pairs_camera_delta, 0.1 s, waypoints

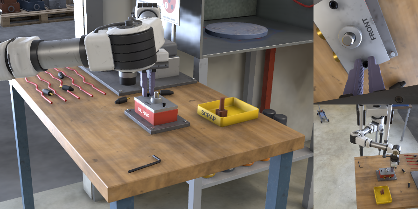R -25 -37 1372, 0 94 35, -96 10 -27, 9. Base. Camera 528, 1 -93 -36

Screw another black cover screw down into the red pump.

position x=+0 y=-2 z=-1 rotation rx=+0.4 ry=-4.4 rz=-1.6 grip=+3 | base forward=+0 left=+0 turn_left=+0.0
